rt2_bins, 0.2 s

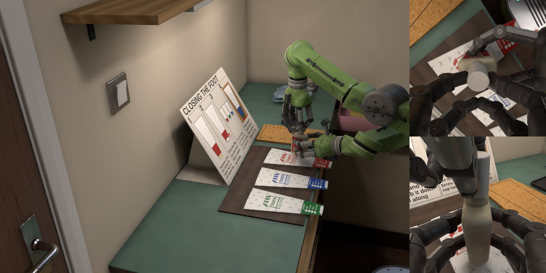R 512 -72 852, 82 -47 -34, -50 -87 0, 22, tips 18 -19 145, 18 19 146, -18 19 146, -18 -19 146. L 529 -57 922, 0 0 -100, -78 62 0, 17, tips 19 16 145, 18 -17 145, -18 -4 146, -18 5 146. Base. Camera 345 1224 1572, 33 -82 -46, -94 -34 -6

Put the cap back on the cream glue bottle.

0 128 128 128 128 128 128 241 128 128 128 128 128 128 128 128 128 128 128 128 131 124 128 128 129 53 251 128 128 128 128 128 128 128 128 128 128 128 128 128 128 128
